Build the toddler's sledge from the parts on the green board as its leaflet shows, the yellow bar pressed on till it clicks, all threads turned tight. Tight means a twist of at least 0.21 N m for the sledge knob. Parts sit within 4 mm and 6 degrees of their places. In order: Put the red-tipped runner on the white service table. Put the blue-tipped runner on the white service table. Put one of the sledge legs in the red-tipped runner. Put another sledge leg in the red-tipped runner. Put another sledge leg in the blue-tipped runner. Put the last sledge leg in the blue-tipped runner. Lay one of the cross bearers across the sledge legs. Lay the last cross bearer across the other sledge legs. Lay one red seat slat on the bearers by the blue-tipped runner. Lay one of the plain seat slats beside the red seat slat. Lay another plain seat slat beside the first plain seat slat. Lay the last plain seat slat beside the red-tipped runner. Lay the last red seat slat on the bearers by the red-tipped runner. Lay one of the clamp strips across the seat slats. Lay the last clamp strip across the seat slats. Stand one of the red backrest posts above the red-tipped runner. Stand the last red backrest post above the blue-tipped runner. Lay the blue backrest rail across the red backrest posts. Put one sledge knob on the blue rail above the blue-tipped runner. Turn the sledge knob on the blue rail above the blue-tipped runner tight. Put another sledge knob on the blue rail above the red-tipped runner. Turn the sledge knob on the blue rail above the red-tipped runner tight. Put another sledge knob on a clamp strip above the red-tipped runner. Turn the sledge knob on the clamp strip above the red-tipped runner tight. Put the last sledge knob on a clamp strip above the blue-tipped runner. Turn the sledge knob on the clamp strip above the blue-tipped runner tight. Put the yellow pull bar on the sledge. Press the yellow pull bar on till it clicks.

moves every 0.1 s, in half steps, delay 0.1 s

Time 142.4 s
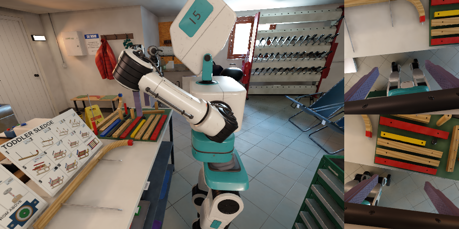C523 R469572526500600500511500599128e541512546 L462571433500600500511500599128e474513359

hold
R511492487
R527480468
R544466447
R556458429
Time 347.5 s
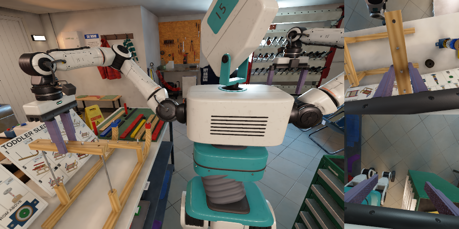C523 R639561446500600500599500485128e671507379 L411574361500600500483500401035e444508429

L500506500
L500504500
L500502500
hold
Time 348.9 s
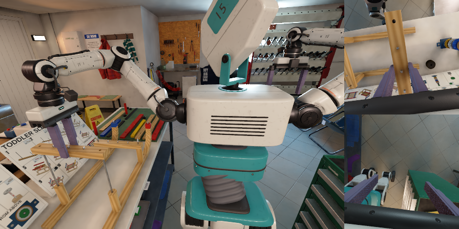C523 R639561446500600500599500485128e671507379 L411579361500600499483500401035e443509429

L500508500
hold
L500500500
hold
hold
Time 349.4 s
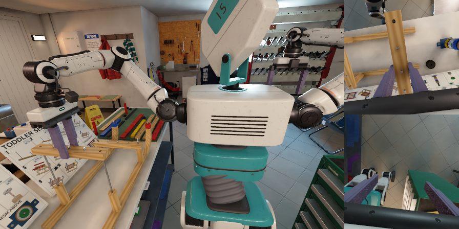C523 R639561446500600500599500485128e671507379 L411579361500600499483499401035e443510429

hold
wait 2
L500494500
L502490501
hold
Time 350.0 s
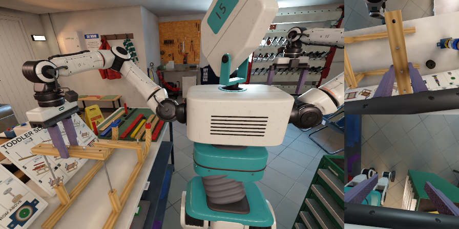C523 R639561446500600500599500485128e671507379 L411578361500600500483500401035e443509429

L500496500
hold
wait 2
L501500498
L501502498
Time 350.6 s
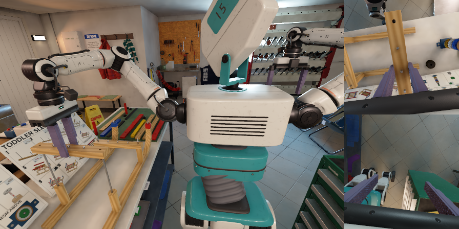C523 R639561446500600500599500485128e671507379 L411578361500600499483500401035e443509429

L500506500
L500508500
L500508500
L500508500
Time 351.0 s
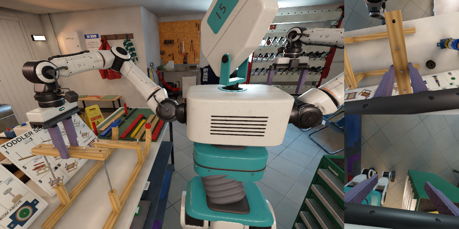C523 R639561446500600500599500485128e671507379 L412579360500600499483500401035e443510429

hold
L498498499
hold
L500498500
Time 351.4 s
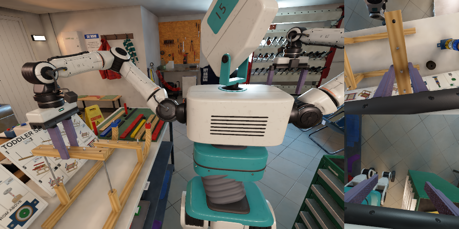C523 R639561446500600500599500485128e671507379 L412580360501600499484500401035e442510429

hold
hold
hold
L500494500
L500490500500500500500
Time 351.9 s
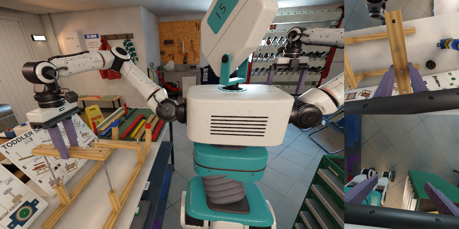C523 R639561446500600500599500485128e671507379 L412579360501600499483500401035e442510429

hold
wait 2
L500500500
hold
L498502499
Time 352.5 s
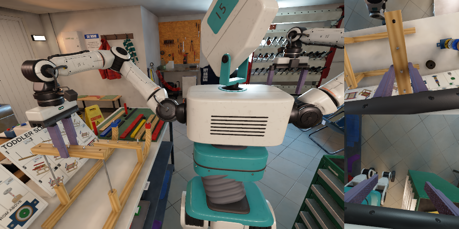C523 R639561446500600500599500485128e671507379 L411578360501600499483500401035e443510429

L498504499
hold
L500500500
hold
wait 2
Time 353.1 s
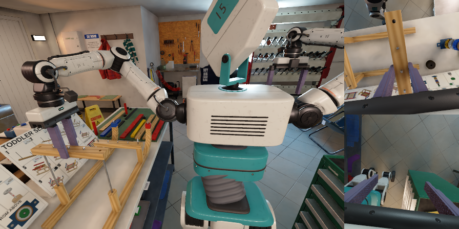C523 R639561446500600500599500485128e671507379 L411579360500600499484500401035e442510429

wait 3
L500500500
L500504500
L500506500
L500506500500502500500
L500508500
hold
L500500500500500500500
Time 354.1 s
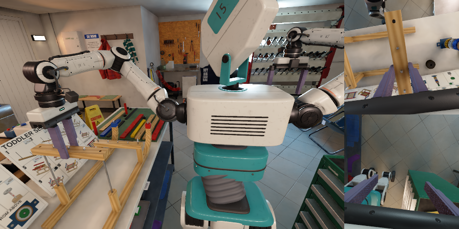C523 R639561446500600500599500485128e671506379 L411579360500600499484499401035e442510429

hold
hold
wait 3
L500500500500502496500
hold
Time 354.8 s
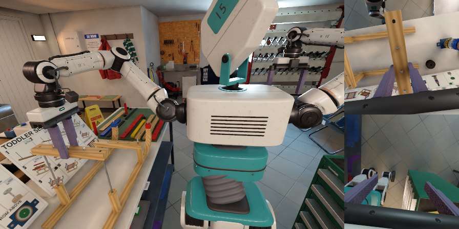C523 R639561446500600500599500485128e671507379 L411579360500600499484499401035e443510429

L500500500
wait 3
L502500501
hold
L500500500499500497500
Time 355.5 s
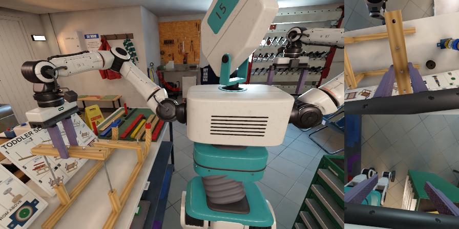C523 R639561446500600500599500485128e671507379 L412579361501600500483500401035e442510429

L500500500
L500502500
L500504500
L500504500501500503500
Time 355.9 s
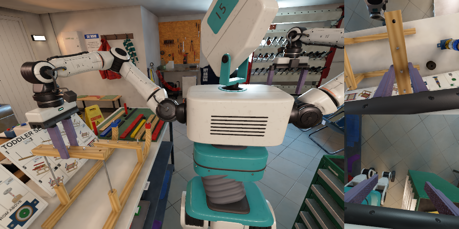C523 R639561446500600500599500485128e671507379 L411579361502600499483500401035e442511429

L500502500
L500500500
hold
hold
L502526501
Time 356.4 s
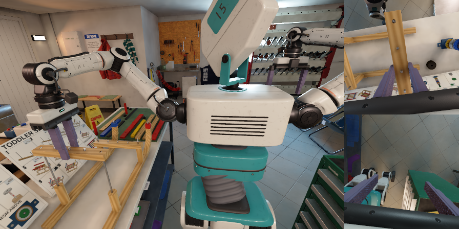C523 R639561446500600500599500485128e671507379 L411580361501600500483500401035e442511429

L502554501
L500570500e487514499
L500572500e486512496
L502572501e485514493
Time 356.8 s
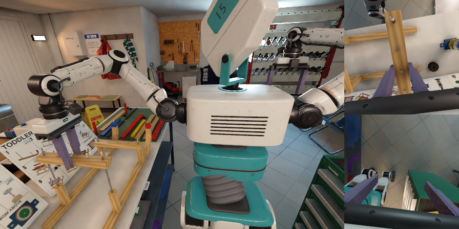C523 R639561446500600500599500485128e671506379 L411593361501600500483500401035e439514429

L502574501e485516493
L500574500e483518490
L500570500e481518488
L502562501
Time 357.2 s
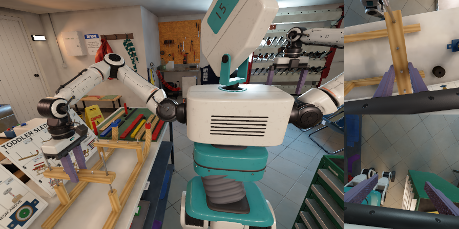C523 R639561446500600500599500485128e671507379 L412607361501600500483500401035e436517428

L502550501e483524497
L500534500e486526501
L500520500e489520503
hold
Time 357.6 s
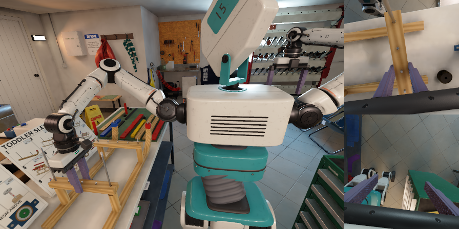C523 R639561446500600500599500485128e671507379 L412619361501600500483500401035e432522427

hold
hold
L500500500501500498510
L500500500500500500509
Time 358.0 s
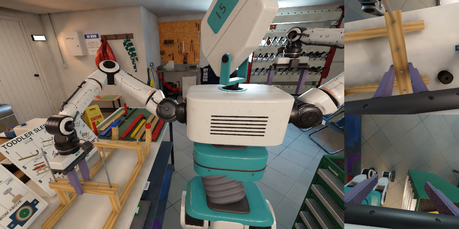C523 R639561446500600500599500485128e671506379 L412620361501600500484500401035e432523427

hold
hold
hold
hold
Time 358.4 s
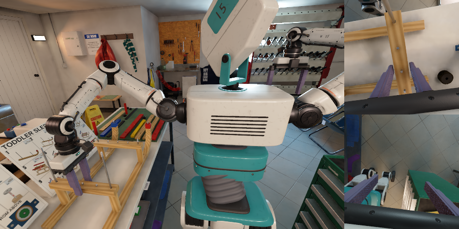C523 R639561446500600500599500485128e671506379 L412620361500600500484500401044e432523427

L500484500
L500454500
L500436500
L500434500
